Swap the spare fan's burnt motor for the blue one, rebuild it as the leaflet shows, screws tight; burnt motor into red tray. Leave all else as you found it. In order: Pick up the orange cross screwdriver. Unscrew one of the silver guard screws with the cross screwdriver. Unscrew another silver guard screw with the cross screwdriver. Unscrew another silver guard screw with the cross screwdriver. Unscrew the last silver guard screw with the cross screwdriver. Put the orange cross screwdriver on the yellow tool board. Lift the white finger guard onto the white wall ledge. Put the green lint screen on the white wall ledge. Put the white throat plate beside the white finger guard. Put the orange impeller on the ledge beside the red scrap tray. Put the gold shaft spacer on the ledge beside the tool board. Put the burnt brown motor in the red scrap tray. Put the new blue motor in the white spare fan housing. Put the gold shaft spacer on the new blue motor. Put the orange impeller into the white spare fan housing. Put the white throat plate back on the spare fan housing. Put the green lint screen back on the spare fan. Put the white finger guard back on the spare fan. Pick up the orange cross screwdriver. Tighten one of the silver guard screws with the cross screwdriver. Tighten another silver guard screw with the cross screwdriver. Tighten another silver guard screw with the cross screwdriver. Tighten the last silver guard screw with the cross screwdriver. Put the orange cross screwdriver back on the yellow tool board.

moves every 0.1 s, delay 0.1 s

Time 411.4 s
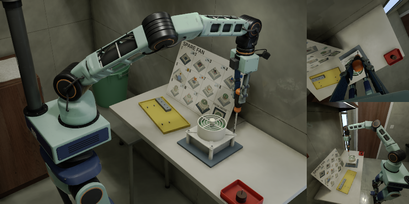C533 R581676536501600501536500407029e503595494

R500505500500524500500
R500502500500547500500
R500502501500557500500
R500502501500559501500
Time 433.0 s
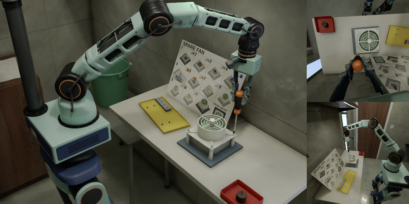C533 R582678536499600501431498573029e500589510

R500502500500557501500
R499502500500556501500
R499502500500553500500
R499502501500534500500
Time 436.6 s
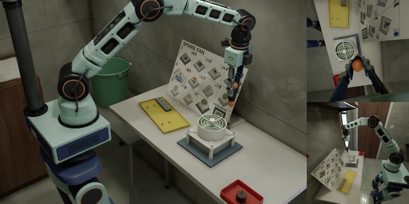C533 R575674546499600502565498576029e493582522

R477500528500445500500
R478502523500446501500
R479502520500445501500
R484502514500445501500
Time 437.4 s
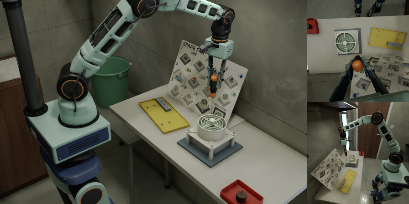C533 R561675562498600501417498556029e489578518

R500500500500446500500
R500501500500445500500
R500500501500445500500
R500500500500446500500
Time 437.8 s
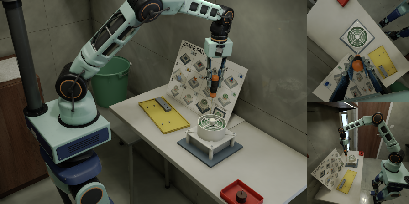C533 R560675562499600500403499476029e492580513

R500500499500446499500e506505485
R499500499500446499500
R499501500500445500500
R500501500500445500500
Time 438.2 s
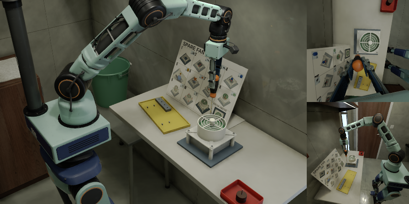C533 R560675562501600500453500412029e494582508

R500501500500446500500
R500500499500445500500
R500500499500449500500
R500500500500468501500
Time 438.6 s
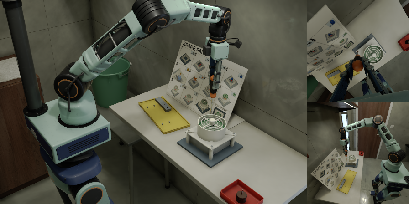C533 R560675562501600501534500406029e497585502

hold
R500500501500499500500
hold
hold
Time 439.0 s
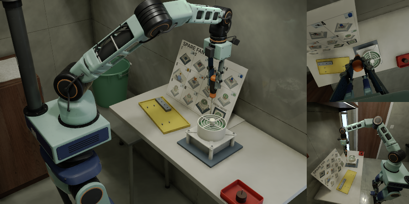C533 R560675562501600501559501419029e498587501

hold
R500499500500499500500
hold
hold
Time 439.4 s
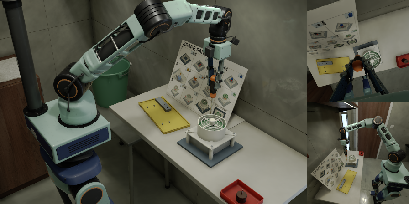C533 R560675562501600501560500420029e498587500

hold
R500502499
R500504499e502503496
R501504499
R500503500
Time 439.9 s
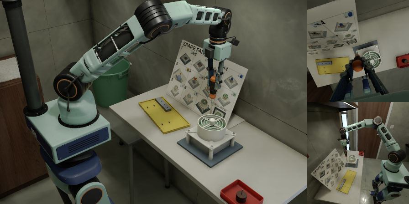C533 R560676562501600501560500420029e499587500

R500502500
R500502500
hold
hold
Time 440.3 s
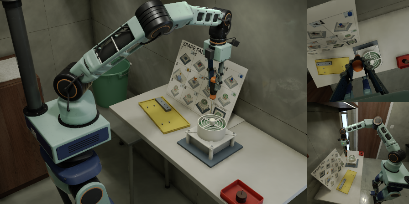C533 R560677562501600501560500420029e499588500

hold
R499502500500525500500
R499503500500550500500
R499503501500558500500
R500503502499560501500
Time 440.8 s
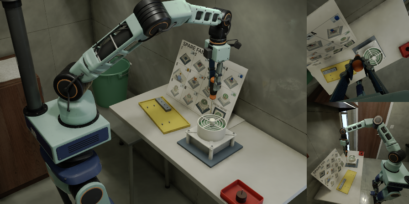C533 R560677561501600501527501404029e497586502

R500502501500559501500
R500502501500559500500
R500502500500559500500e495496513
R501502501499559501500
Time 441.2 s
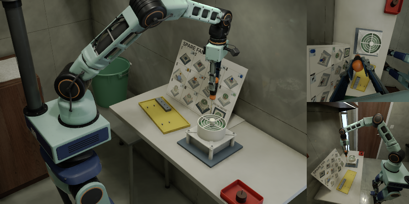C533 R560677562500600500441500419029e494582509

R501502500499559501500
R500502500500560500500
R499502500500559500500
R500502501499559500500
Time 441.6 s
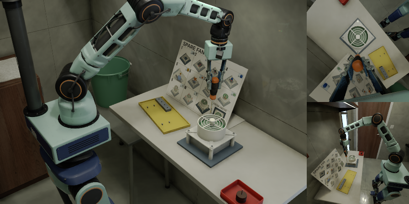C533 R561677562499600500400499496029e492580515

R500502501499559501500
R500501500500554501500
R499498500500531500500
R499494501500502500500e500499497
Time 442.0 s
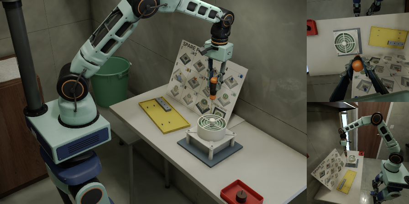C533 R561677562498600501432498574029e489578520

R500494501500473500500
R501498499500452500500
R500500500500444500500
R499500500500444500500
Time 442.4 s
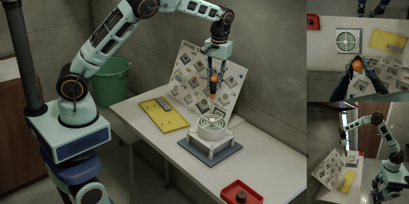C533 R561676562498600500412498548029e490579518

R499499500500443500500
R500499500500443500500
R500500500500443500500
R500501500500442500500e507506485
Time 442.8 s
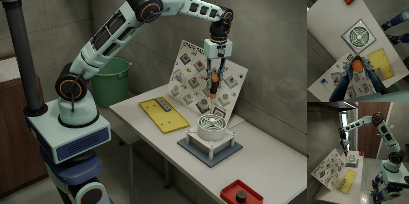C533 R560676562499600500407499464029e492580513

R500500500500442500500
R500500499500443500500
R499500500500443500500
R499500500500443500500
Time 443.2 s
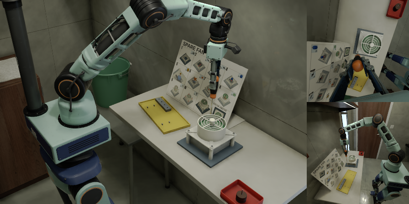C533 R560676562500600500469500405029e495583507

R500500499500442500500e508511483
R501500499501446500500
R500500499501467500500
R500500501500489500500
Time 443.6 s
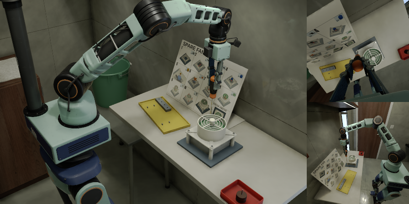C533 R560676562501600501551501414029e498587500

R500499501
hold
R500500499
R500504499
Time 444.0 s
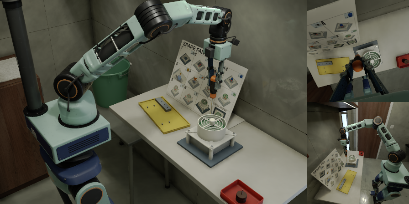C533 R560676562501600501559501420029e499587500

R500507500500504500500
R500505500500525500500
R500502501500547500500
R499502501500556500500
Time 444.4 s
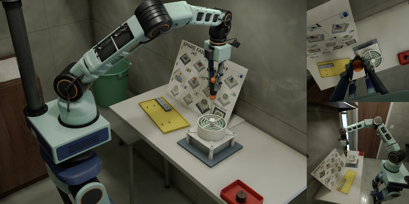C533 R560677562501600501545501411029e498587501

R499502501499559500500
R500502501500559500500
R500502501500559500500e496495513
R501502501500559501500
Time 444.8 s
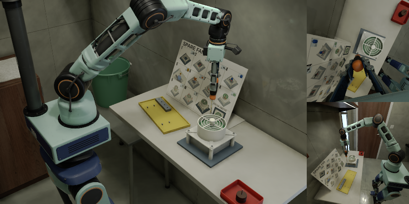C533 R560677562501600500461500408029e495582508

R501502501500559501500
R500502501500560500500
R499502500499558500500
R500502500500558500500
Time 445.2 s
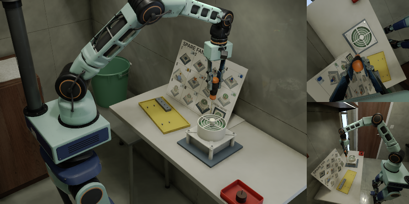C533 R560677562499600500403499474029e493581513

R500502500500559501500
R500502500500559501500
R500502501500559501500
R499502501500559500500
